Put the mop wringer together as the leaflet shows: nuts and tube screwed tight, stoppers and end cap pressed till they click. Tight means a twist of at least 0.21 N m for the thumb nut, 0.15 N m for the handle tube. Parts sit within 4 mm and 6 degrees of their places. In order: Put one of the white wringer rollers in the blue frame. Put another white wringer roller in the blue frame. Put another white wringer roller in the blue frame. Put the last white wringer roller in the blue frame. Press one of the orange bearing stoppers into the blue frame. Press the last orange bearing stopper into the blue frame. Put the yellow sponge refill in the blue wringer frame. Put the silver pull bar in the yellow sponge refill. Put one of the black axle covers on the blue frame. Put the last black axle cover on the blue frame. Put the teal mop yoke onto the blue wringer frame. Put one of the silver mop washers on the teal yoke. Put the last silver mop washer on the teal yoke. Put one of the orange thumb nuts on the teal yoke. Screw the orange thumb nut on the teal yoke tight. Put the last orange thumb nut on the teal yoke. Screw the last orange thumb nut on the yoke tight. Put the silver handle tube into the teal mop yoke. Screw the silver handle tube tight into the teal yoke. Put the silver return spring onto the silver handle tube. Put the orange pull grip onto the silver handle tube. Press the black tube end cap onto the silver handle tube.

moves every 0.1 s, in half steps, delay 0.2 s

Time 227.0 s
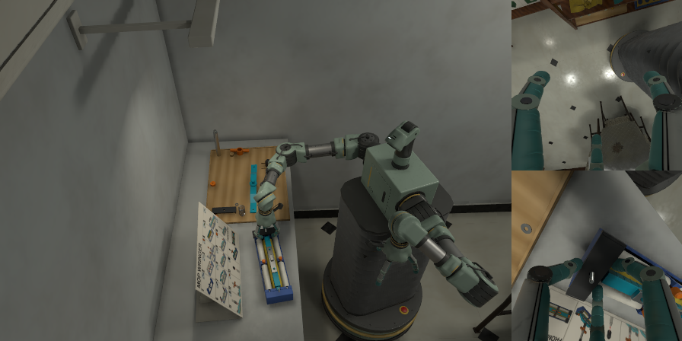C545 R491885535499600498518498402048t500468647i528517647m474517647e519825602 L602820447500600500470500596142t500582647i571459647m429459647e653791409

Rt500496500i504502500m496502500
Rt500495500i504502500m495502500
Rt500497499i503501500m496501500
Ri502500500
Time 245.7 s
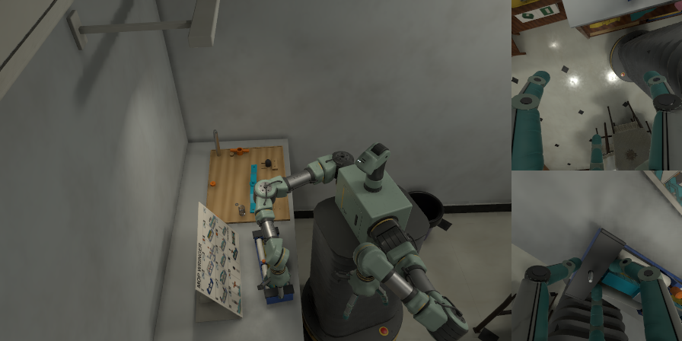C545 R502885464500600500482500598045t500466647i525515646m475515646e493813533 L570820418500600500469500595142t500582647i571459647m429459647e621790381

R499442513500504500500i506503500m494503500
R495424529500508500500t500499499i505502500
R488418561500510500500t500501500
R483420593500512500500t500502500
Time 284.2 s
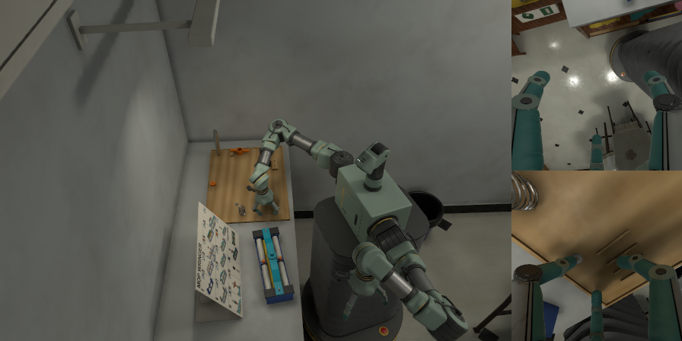C545 R493893577512599505591487540064t500460643i535520643m465520643e512818637 L569820418500600500469500595142t500582647i571459647m429459647e621791381

R458486494489460519500i491495498m509495498
R472492497492472513500i495497499m505497499
R486494500496486508500t500502500i496498500m504497500
R496496501t500505500i498499500
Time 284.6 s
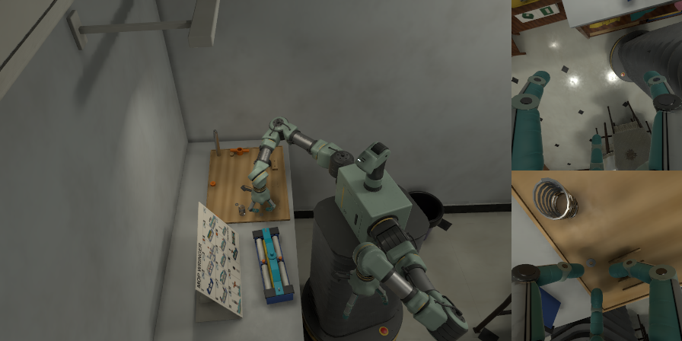C545 R486891576502600501581498559037t500473633i522513633m478513633e512816637 L569820418500600500469500595142t500582647i571459647m429459647e621791381

Rt500499500i496498499m504498499
Rt500503500i499499500m501500500
Rt500502499i498499499m503499499
R503498501t500502499m501500499
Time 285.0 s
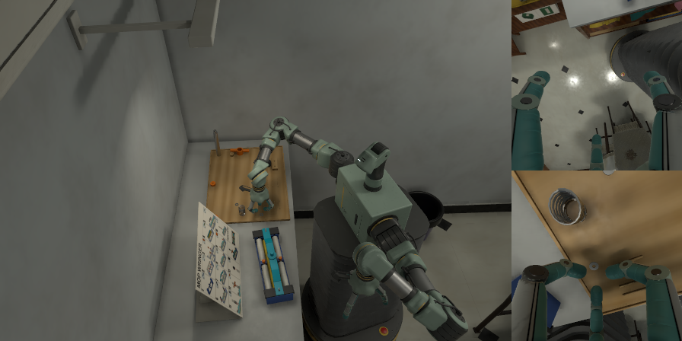C545 R484890576500600500578500562030t500474633i519511632m481511632e513816638 L569820418500600500469500595142t500582647i571459647m429459647e621791381

Rt500501500i501501500m499500500
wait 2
R505514497
R507530493
R506542491
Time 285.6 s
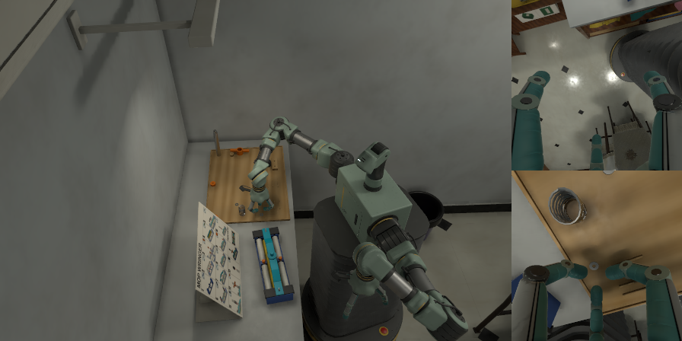C545 R484890576500600500578500562029t500477633i519511632m481511632e513816638 L569820418500600500469500595142t500582647i571459647m429459647e621791381

R504546492
R504540495
R503532498
R503520501
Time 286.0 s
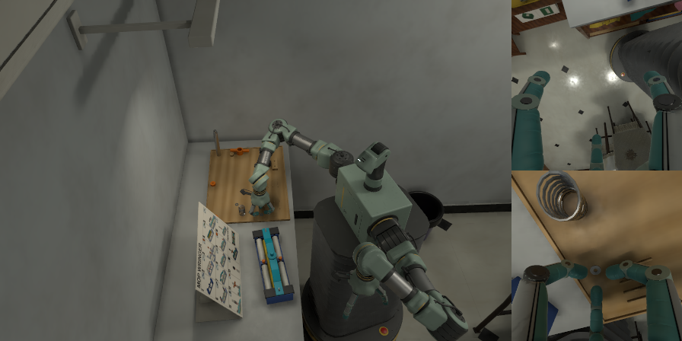C545 R485898574500600500578500562029t500477633i519512632m481511632e511819636 L569820418500600500469500595142t500582647i571459647m429459647e621791381

hold
hold
R504504502499500498500
Rt500504501i497498501m503499501
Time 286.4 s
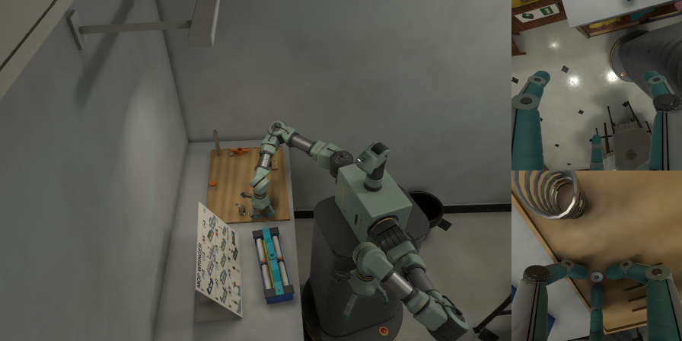C545 R485900574500600500578500562029t500477632i519512632m481511632e511820636 L570820418500600500469500595142t500582647i571459647m429459647e621791381

Rm504498501
Rt500504501i496498501
Rt500504500i496498500m504498500
Ri496498500m504498500
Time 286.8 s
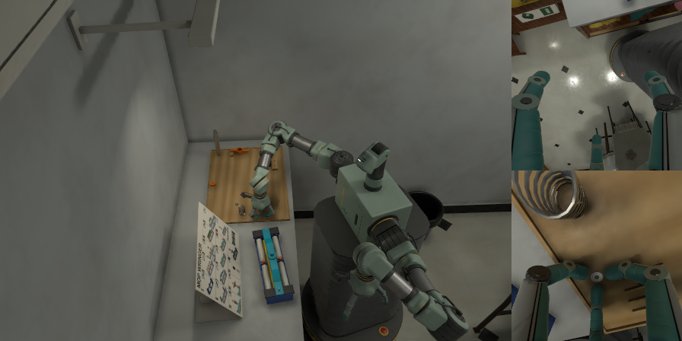C545 R485900574500600500578500562023t500481632i517510632m483510632e511820636 L570820418500600500469500595142t500582647i571459647m429459647e621791381

Rt500503500i496498500m504498500
Rt500503501i497498501m504498501
Rt500503501i497498501m503498501
R501502502t500501501i499499501m501499501
